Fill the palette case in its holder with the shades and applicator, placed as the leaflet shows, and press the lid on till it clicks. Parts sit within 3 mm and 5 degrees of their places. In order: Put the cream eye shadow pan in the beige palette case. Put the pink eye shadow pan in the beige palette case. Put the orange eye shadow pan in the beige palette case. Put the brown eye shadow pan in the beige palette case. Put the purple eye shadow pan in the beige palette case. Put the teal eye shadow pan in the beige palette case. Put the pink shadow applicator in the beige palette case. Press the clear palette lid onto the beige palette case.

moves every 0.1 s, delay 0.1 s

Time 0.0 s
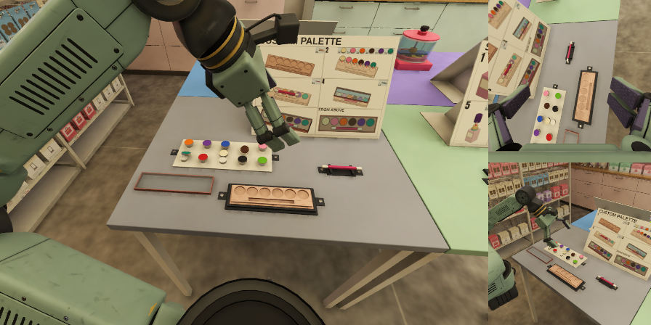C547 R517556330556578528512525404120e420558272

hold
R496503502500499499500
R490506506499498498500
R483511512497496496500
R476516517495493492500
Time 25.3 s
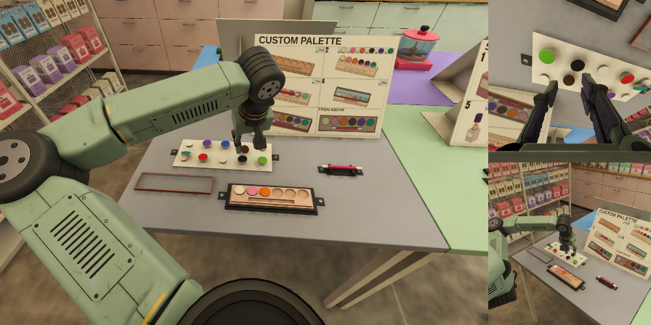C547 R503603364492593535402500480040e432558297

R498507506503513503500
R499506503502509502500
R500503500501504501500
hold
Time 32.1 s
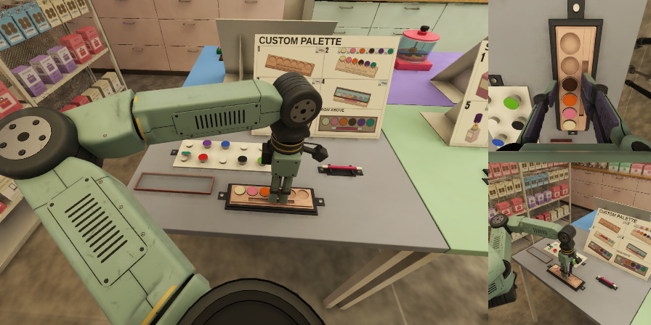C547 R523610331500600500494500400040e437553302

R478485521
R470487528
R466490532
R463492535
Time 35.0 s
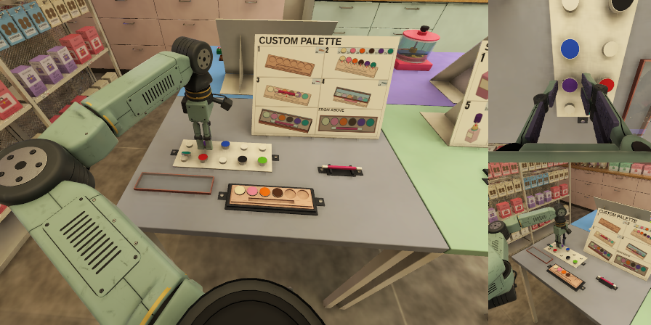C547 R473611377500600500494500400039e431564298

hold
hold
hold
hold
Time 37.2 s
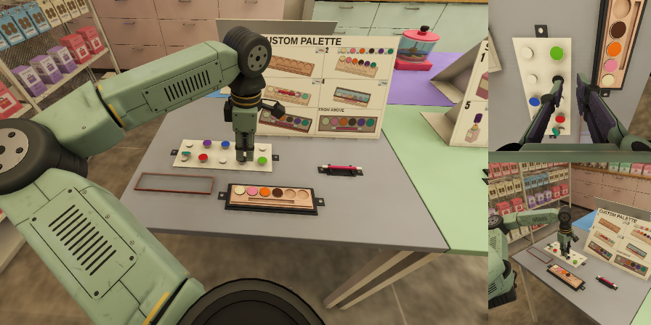C547 R505600351500600501494501400024e434554297

R539504468
R538506469
R534508472
R529511476
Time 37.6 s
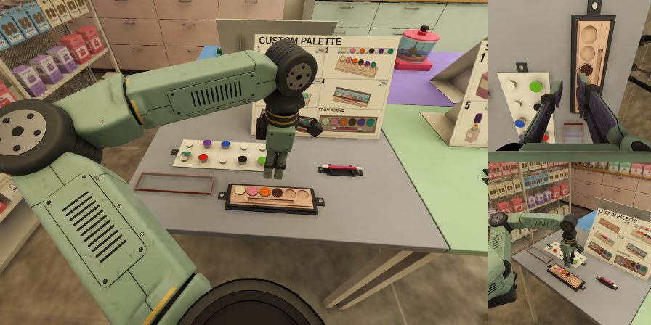C547 R522602337499600501494501400024e439550303

R520512484
R510510493
R504506497
hold
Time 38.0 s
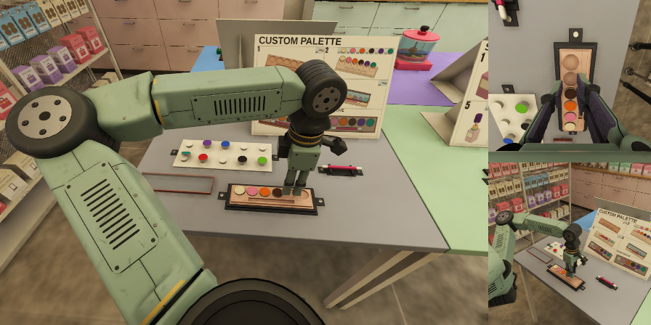C547 R531606330500600500494500400024e444549307

hold
hold
R496494504500500500516
R491488508
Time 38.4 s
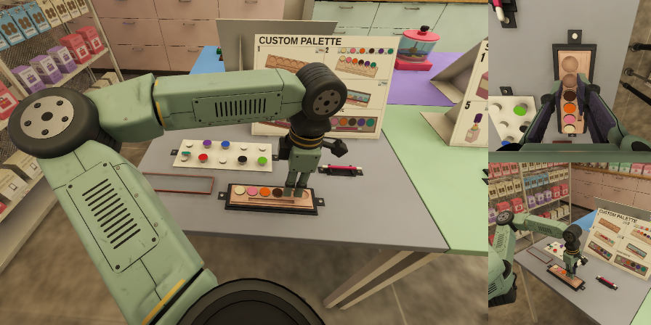C547 R531607330500600500494500400024e444549307

R482486515
R474488521
R467491527
R464494529
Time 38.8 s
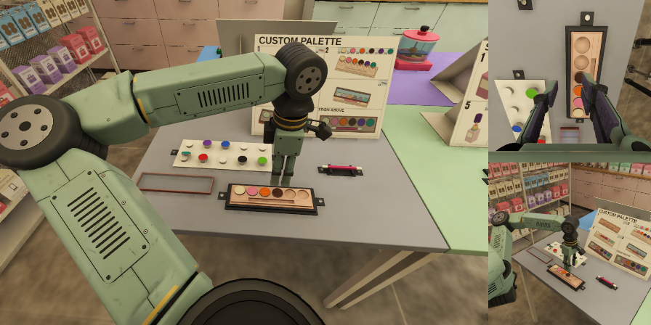C547 R522601338500600500494500400040e440550303

R462496531
R462498531
R462500531
R462500531
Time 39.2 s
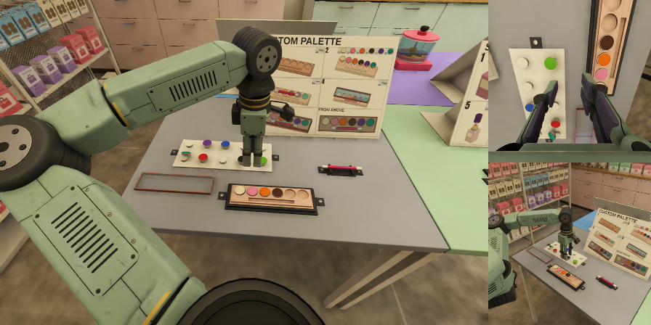C547 R505599351501600500494500400040e434554298

R462501531
R462503531
R463504531
R464505531
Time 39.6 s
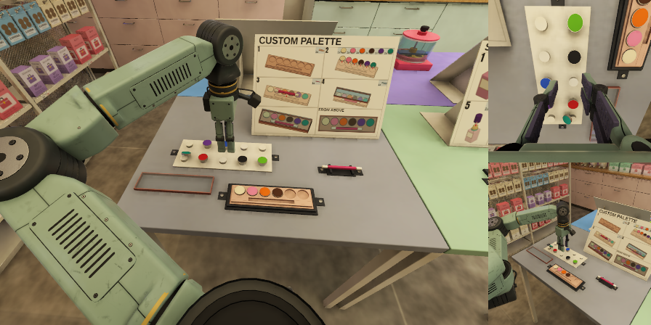C547 R488600364501600500494500400040e432557296

R467507528
R472508523
R481508516
R489508510
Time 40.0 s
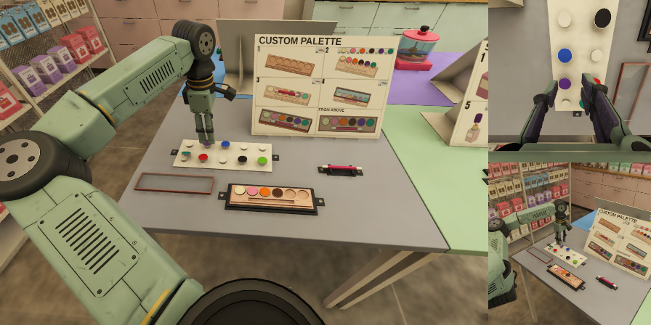C547 R474603375501600499494499400040e432560298

R496505504
hold
hold
hold
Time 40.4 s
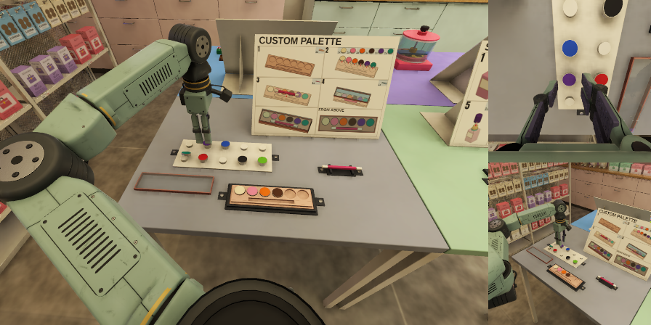C547 R473605377500600500494500400040e432561298

R501508501
R501515501
R500516501
R500511500
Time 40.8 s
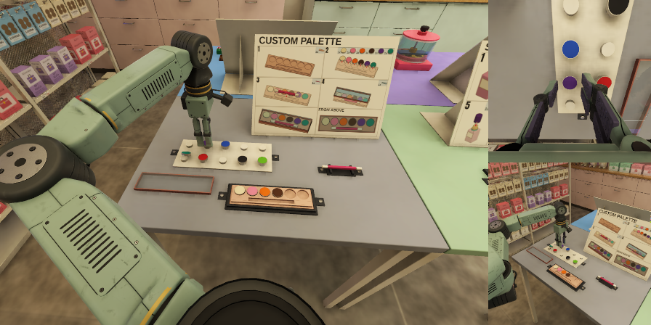C547 R473609377500600500494500400040e432562298

R500505500
hold
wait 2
R500500500500500500484
hold
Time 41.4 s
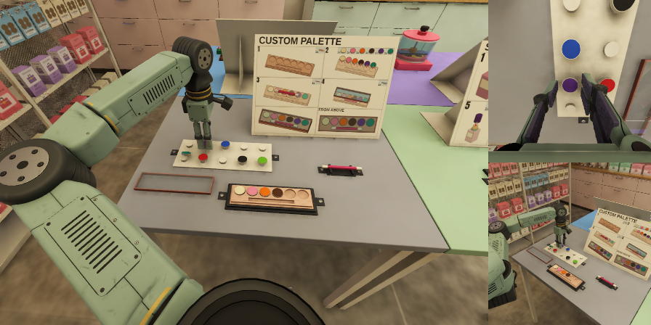C547 R473611377500600500494500400040e431564298

hold
hold
hold
hold
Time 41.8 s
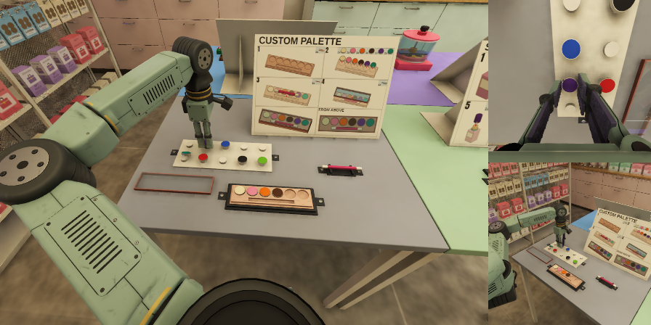C547 R473611377500600500494500400027e431564298

R502496499
R505489496
R512484490
R520483483
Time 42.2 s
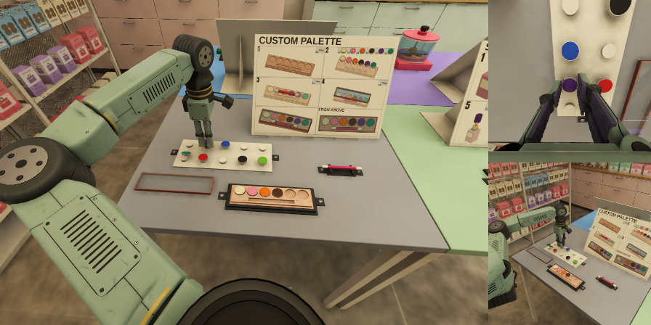C547 R474609377500600500493500400027e431563298

R529485476
R535487471
R538490469
R538494469
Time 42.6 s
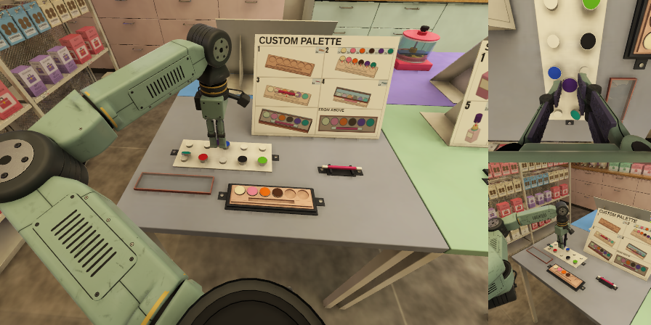C547 R486602367499600501494501400027e431558296

R539496468
R539497468
R539499469
R539501468
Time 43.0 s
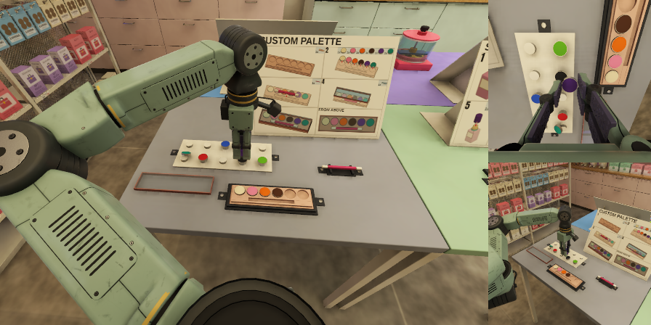C547 R503600353499600501494501400027e433554297

R540503468
R539504468
R536507470
R531510474
